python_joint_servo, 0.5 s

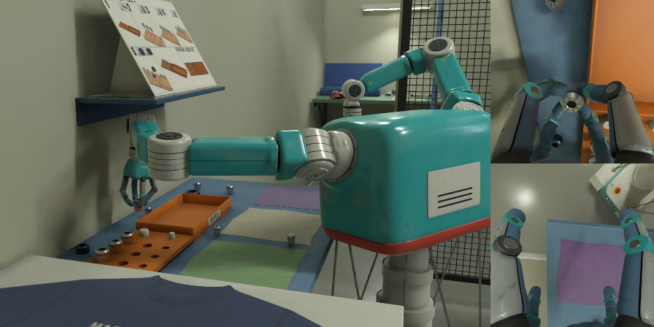R joints 131 62 -119 111 -58 65 146, 434 -213 141, 0 0 -100, 0 100 0, 126, tips 0 -73 123, 72 0 123, 0 72 123, -72 0 123. L joints 57 82 -43 84 -95 91 -80, 500 526 78, 9 7 -99, -9 -99 -8, 20, tips 0 17 122, 17 0 122, 0 -17 122, -16 0 122. Torso joints 315. Base. Camera -801 1007 488, 82 -53 -22, -54 -84 -1
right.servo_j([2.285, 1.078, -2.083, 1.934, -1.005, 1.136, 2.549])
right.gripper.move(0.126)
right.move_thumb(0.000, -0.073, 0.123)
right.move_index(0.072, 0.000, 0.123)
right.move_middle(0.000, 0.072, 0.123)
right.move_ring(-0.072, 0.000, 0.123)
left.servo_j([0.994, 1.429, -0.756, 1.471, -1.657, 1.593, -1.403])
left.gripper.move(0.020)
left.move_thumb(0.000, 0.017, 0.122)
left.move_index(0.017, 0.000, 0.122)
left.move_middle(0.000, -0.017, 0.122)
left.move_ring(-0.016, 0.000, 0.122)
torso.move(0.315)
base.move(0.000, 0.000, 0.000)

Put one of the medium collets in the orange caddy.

right.servo_j([2.285, 1.079, -2.083, 1.935, -1.006, 1.135, 2.549])
left.servo_j([0.744, 1.746, -0.686, 1.835, -1.484, 1.410, -1.302])
left.gripper.move(0.006)
left.move_thumb(0.000, 0.008, 0.117)
left.move_index(0.004, 0.001, 0.115)
left.move_middle(0.001, -0.005, 0.117)
left.move_ring(-0.004, 0.001, 0.116)
